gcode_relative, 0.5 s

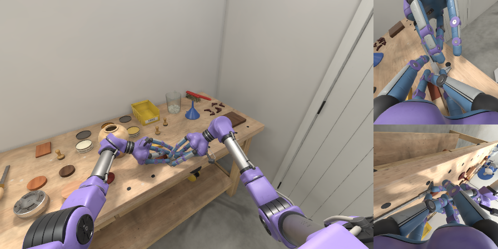R 642 -235 51, 18 74 -65, 47 52 72, 0, tips 0 28 160, 32 5 190, -1 36 190, -32 3 190. L 688 -193 53, -15 -87 -48, -96 0 30, 0, tips 0 -27 161, 32 -5 189, -1 -36 190, -33 -4 190. Camera 100 -36 667, 74 -34 -58, -41 -91 0

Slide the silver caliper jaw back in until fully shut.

T1 G91 G1 X-0.2 Y-0.4 Z0.1
T2 G91 G1 X-2.2 Y6.0 Z1.4
T2 M100 (thumb) 0.0 -3.6 -2.5
T2 M100 (ring) 1.6 1.0 -0.4
